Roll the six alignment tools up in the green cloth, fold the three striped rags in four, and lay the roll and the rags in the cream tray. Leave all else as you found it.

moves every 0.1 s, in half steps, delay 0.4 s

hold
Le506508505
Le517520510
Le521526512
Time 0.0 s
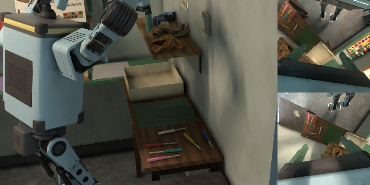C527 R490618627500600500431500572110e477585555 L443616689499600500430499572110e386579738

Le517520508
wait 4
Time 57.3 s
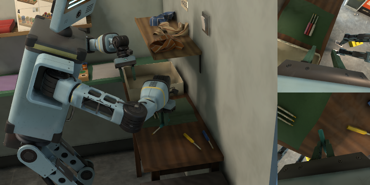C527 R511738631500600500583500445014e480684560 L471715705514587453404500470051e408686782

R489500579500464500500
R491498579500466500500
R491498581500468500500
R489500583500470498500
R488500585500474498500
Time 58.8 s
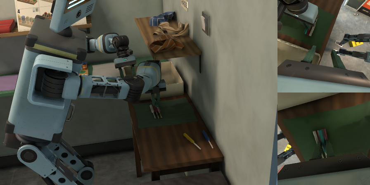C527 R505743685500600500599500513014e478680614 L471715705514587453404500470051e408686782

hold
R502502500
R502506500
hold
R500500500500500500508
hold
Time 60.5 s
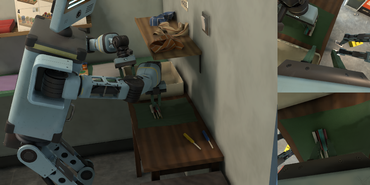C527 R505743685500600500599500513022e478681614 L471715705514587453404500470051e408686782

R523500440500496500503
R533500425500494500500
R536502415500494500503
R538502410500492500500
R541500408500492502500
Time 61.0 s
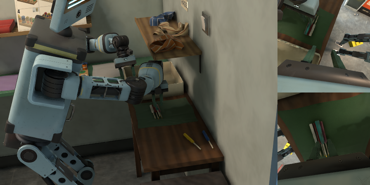C527 R509740676500600500599500515027e482680604 L471715705514587453404500470051e408686782

R541500408500492502500
R541500408500492500504
R541500406498490500500
R543500406498490500500
R543502408500490500500
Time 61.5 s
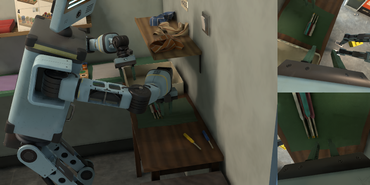C527 R519740652500600500598500522030e485679583 L471715705515587453404500470051e408686782

R543502408500490500500
R542502410500490500500
R542504414498488502503
R534514429498488502500
R526526447500490500500
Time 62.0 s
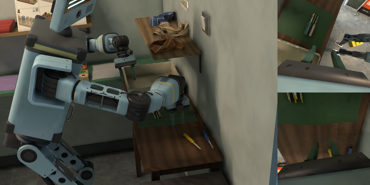C527 R529740629500600500595500530034e484678569 L471715705514587453404500470051e408686782

R513532471500494500500
R505528491
R502522502
R500516502
R498510500
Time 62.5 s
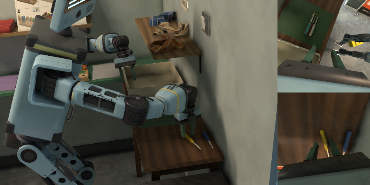C527 R538745610499600500592500540037e482678560 L471715705514587453404500470051e408686782

hold
R500500500
hold
hold
R502500502
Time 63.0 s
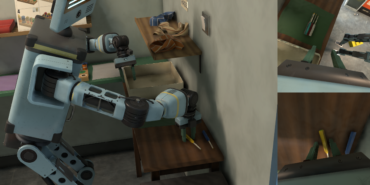C527 R538749610500600500592500540037e482679561 L471715705514587453404500470051e408686782

R504500502500500500497
hold
R500500500500500498497
R500500500500500498497
hold
R500500500500500500497
hold
R500500500500500500497
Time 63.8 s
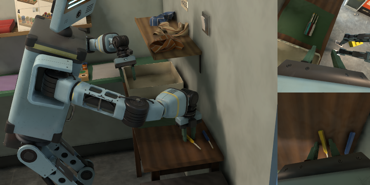C527 R539749610500600500592500540031e482679561 L471715705514587453404500470051e408686782

hold
R500500500500500500497
hold
R500500500500500500497
hold
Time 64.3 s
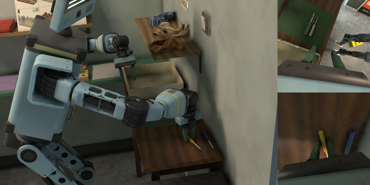C527 R539749610501600500592500540025e482679561 L471715705514587453404500470051e408686782

R500500500500500500497
hold
R500500500500500502497
hold
R500500500500500500497
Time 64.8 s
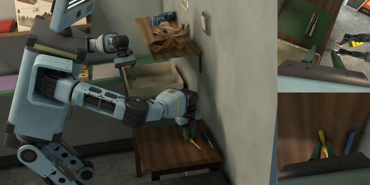C527 R539749610501600500592500540016e482679561 L471715705514587453404500470051e408686782

hold
R500500500500500500497
hold
hold
R498486502
R495472506500502500500
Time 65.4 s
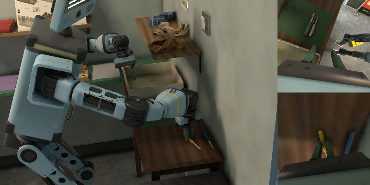C527 R539749610500600500592500540014e482679561 L471715705514587453404500470051e408686782

R490460513500504500500
R486460521500506498500
R478470532500508496500
R469488541500510496500
R460496554503510492500
R452496567505510489500
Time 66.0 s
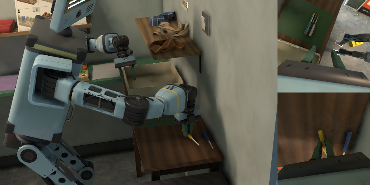C527 R537741613501600500593499537014e482676560 L471715705514587453404500470051e408686782

R447496577506512485500
R442496584506512483500
R442496590506512481500
R444496590504512480500
R445496592504512482500
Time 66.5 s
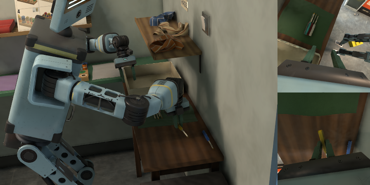C527 R526739628510599502596490528014e482678561 L471715705514587453404500470051e408686782

R449496593506510485500
R453498595506508487500
R459498598503506488500
R464498601501506492500
R473500600501504494500
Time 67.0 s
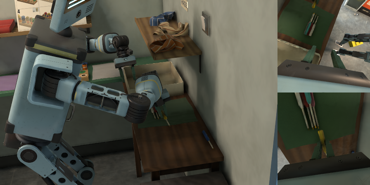C527 R511738653527596504595473517014e484682575 L471715705514587453404500470051e408686782

R482506589
R487512575
R493518543
R496520514
R500518500
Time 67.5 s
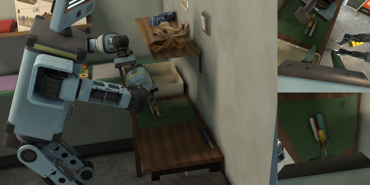C527 R502739679534594504593466512014e481684601 L471715705514587453404500470051e408686782

R502512498
R500506500
R500502500
hold
hold
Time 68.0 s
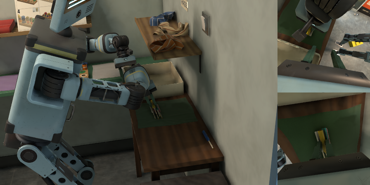C527 R501743685534594504593466512014e479686607 L471715705514587453404500470051e408686782

hold
R500502500
R502504500500500500504
hold
R500500500
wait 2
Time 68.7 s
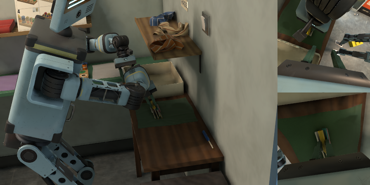C527 R502744685534594504593466512016e479686607 L471715705514587453404500470051e408686782

hold
R496492500
R492484499
R492478497
R496478496
R508482487500500498500
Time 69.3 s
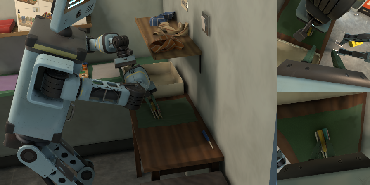C527 R502744685534594504593466512018e479686607 L471715705514587453404500470051e408686782

R519488474500500496497
R533492453501500492500
R547494437501500490497
R559494422501500488497e513498421
R564494417502500486500
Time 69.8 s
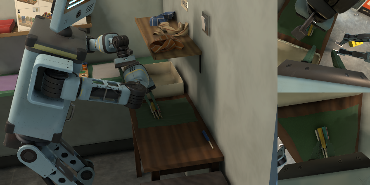C527 R501739683535594504593465512018e481683603 L471715705515587453404500470051e408686782

R564496415502500486497
R564494415502500486500
R566496413502500486500
R566498413501500488497
R566498415501500488500
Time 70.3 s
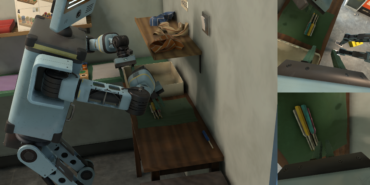C527 R514737666544590506589456512012e484683587 L471715705515587453404500470051e408686782

R568496417501500488500
R568498417501500490500
R568498417501500490500
R563498425501500492500
R558500436501500494500
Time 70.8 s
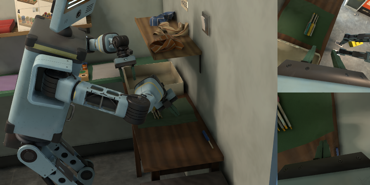C527 R533736640555583507582444511001e482679562 L471715705515587453404500470051e408686782

R550504449
R543512459
R538522464
R536530470
R527526479
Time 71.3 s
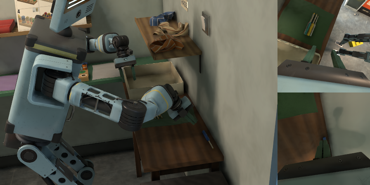C527 R550736620561579508578438510001e479677551 L471715705515587453404500470051e408686782

R517518488
R509508493
R502504498
hold
hold
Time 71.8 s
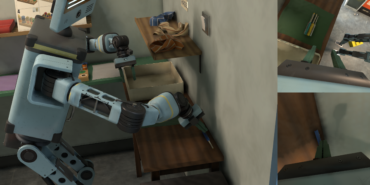C527 R560741612561579508578438510001e478679551 L471715705514587453404500470051e408686782

R506504503
R510508503
R512514501
R512518501
R508516501
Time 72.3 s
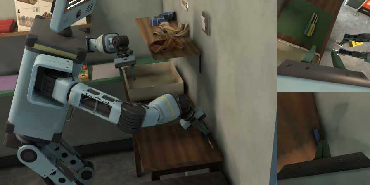C527 R560742612561579508578438510001e478680552 L471715705515587453404500470051e408686782

R504512500
R498508500500500502500
R492506499499500506500
R480506498497500512500
R470506495496500518500
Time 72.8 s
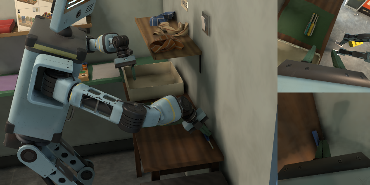C527 R563746612561578508578438510001e479681555 L471715705514587453404500470051e408686782

R464506494498500522500
R464500494498500522500
R464502494497500526500
R466502494495500528500
R472502497495500528500
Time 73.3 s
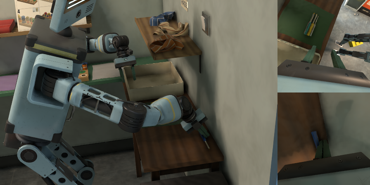C527 R559747611553584507584446511001e479680554 L471715705514587453404500470051e408686782

R478500498495500530505
R484492496496502534500
R486486496496502536508
R488482499494500534500
R490480499495500530517
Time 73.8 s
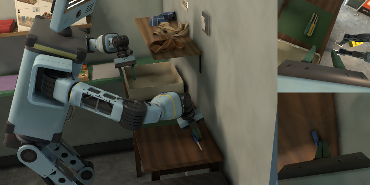C527 R550748610534594504593466513001e480678555 L471715705514587453404500470051e408686782

R490486499498500520500
R490494499499500510520
R494498497
R496500500
hold
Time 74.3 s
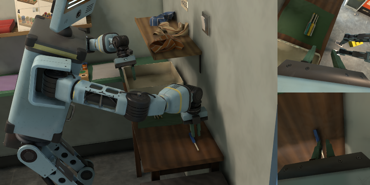C527 R547743610502600500599498513025e485674566 L471715705514587453404500470051e408686782

hold
hold
hold
R494502499500500500496
R490506499
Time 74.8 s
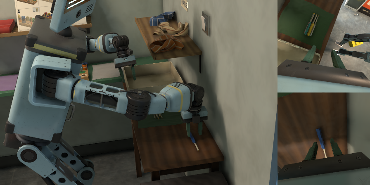C527 R545743610500600500599500513042e485674565 L471715705514587453404500470051e408686782

R490512499500500500497
R492516499
R494518501
R498518502
R500516500
R500512500
R500506500
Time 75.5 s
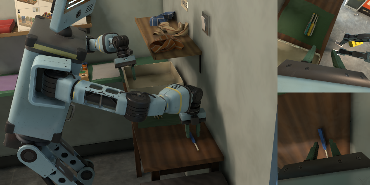C527 R543746609500600500599500513036e484676564 L471715705514587453404500470051e408686782

hold
hold
hold
R500500500500500500497
hold
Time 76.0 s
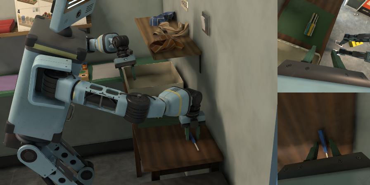C527 R543749610500600500599500513036e484677565 L471715705514587453404500470051e408686782

R500500500500500500497
hold
R500500500500500500497
hold
R500500500500500500497
hold
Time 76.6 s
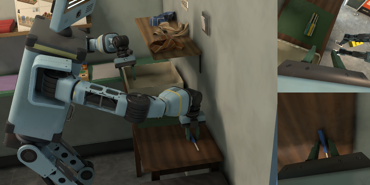C527 R543749610500600500599500513030e484677565 L471715705514587453404500470051e408686782

R500500500500500500497
hold
R500500500500500500497
hold
R500500500500500500497
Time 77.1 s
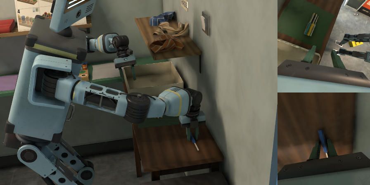C527 R543749610500600500599500513021e484677565 L471715705514587453404500470051e408686782

hold
R500500500500500500497
hold
R500500500500500500497
hold
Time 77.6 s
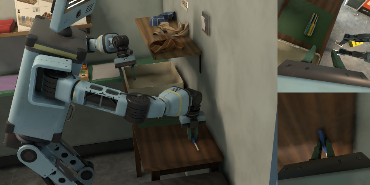C527 R543749610500600500599500513014e484677565 L471715705514587453404500470051e408686782

hold
R500488502500500500497
R498474504
R493460511
R488458519e505474492
R483472528
R475486539
R466494554
R460496568
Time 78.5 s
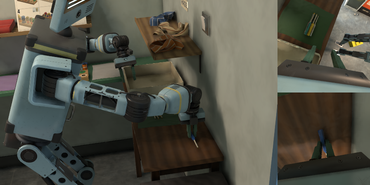C527 R542742612500600500599500513014e484673563 L471715705514587453404500470051e408686782

R453496579
R448496587
R448498589
R449498591
R449498591
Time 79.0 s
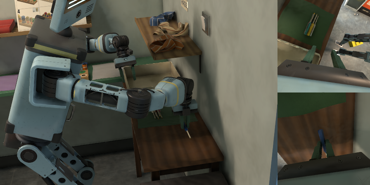C527 R533739625500600500599500513014e486673568 L471715705514587453404500470051e408686782

R449498591
R450500589502500498500
R451498591
R456498588
R458498586
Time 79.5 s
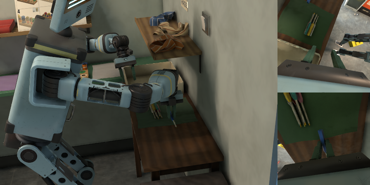C527 R519739650499600499599501513014e486674584 L471715705514587453404500470051e408686782

R465502581
R470502573
R477504558
R486506539
R494510517
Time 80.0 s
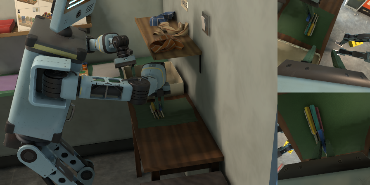C527 R507738674500600500599500513014e483675603 L471715705514587453404500470051e408686782

R499514506
R500514500
R500512500
R500506500
hold
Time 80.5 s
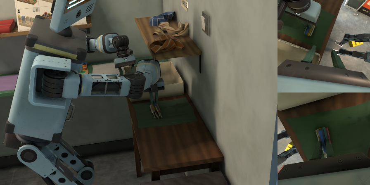C527 R503740685500600500599500513014e480676612 L471715705514587453404500470051e408686782

hold
hold
R500502500
R502504500500500500506
hold
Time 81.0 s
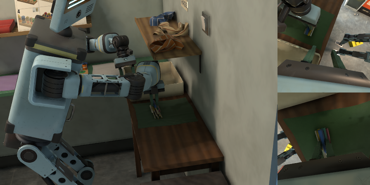C527 R503742685500600500599500513014e480677613 L471715705514587453404500470051e408686782

hold
hold
hold
hold
hold
hold
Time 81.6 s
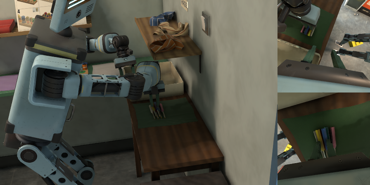C527 R503743685500600500599500513020e480677613 L471715705514587453404500470051e408686782

R498494500 L502502500502496500500
R498488498 L502504500502492500500
R497484494 L502508498504488500500
R495486491500502500500 L502512498506484501500
R494490485500506500500 L504512496506480501500
R494494481502510500504 L507512495504478502497
R492496479504516498500 L507512495504476502500
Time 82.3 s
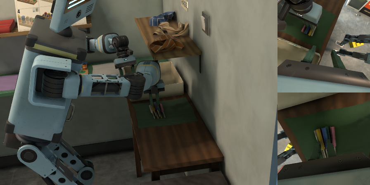C527 R503741685500600500599500513020e480676612 L471716705517588455406500465051e408687782

R493498475506522499503 L505512494504474502500
R491498471506528499500 L505512492504472502500
R492496467506532499503 L505514492502472502500
R492496467508534499500 L505514492502472502500
R494498467508534497503 L505514492502472502500
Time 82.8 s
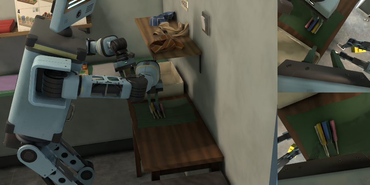C527 R501739679501600503600499501027e483677604 L473719704524590463416500446048e410690780

R493498469508534497500 L505512492502472502500
R493498469508534497503 L505512494502474502497
R491500469508534497500 L505512494502476502500
R491500471508534497503 L503512492502476502500
R493498471509534495500 L503512492502474502500
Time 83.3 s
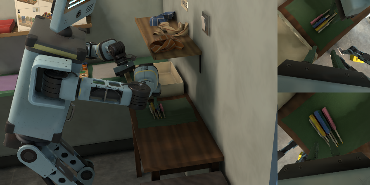C527 R499738671506599509595497470033e485679590 L474723702530591472433500426048e413695776

R493498471511536495500 L503514494502474500500
R491498473511534495500 L505514494500476500500
R489498473509534495504 L505514494500476502500
R489500475509534495500 L505516494502474502500
R489500477509534495500 L505518494502474500500
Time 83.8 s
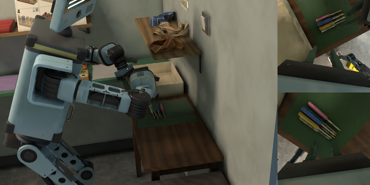C527 R496738662514598514580497440039e484682578 L475726700534592482453500412045e416701771

R488498481509532493500e493508477 L504518496500476500500
R486500482509530491500 L504520496500476500500
R486502484507530491500 L504522498500476496500
R483506486507530491500 L504524498501476494500
R483510488506530487500 L506524499501476492500
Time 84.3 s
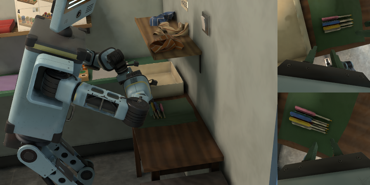C527 R493737656524596516557500418043e481686570 L476731699536593490474500403045e417707766

R481512488506530487500 L506524497499476490500e495510491
R481514488504530486500 L506526499499476488500e498502500
R481516488504530486500e496514516 L508526501499476488500e494506497
R483514492503524488500e502502516 L506522501499482490500e494506497
R489508495501518490500e502498514 L504516500499488492500e500498502
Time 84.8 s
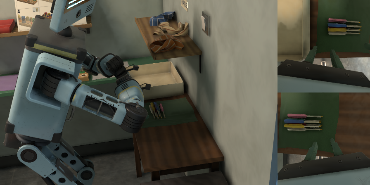C527 R489739652537592514535500406043e479690569 L477737698542591499495501400045e416711762

R494504497e501500510 L502508502500494496500e502496504
Re502500502 L502502502500498498500e502498500
R500500500500500500500 L500500500
hold
hold
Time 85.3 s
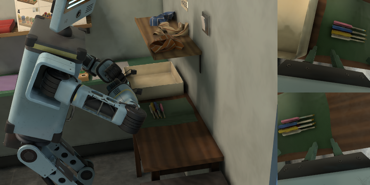C527 R485742650550587506513500401043e478694573 L479742698550587506512500401045e415712761

hold
R498508500e502496500 L498506498e506494503
R496514502e504492502 L496514496e509488507
R494518501e504492504 L496518496e515484510
R494520501e504494504 L496520498500498502500e517482510
R496518502e502498502 L498518500e513484510
R500512500 L500514500500500500500e509486507
